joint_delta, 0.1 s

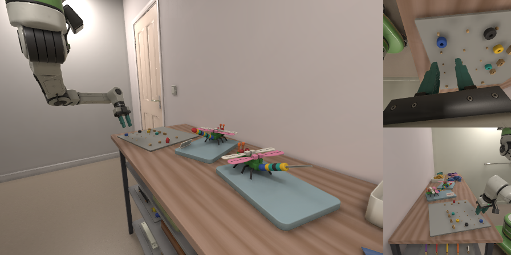R joints -81 61 83 71 -87 -91 101, 749 257 83, 1 -44 -90, 100 1 0, 33. Torso joints 517. Base. Camera 145 -771 325, 76 61 -23, 62 -78 -1

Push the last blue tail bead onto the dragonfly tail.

R498491497474493496527500
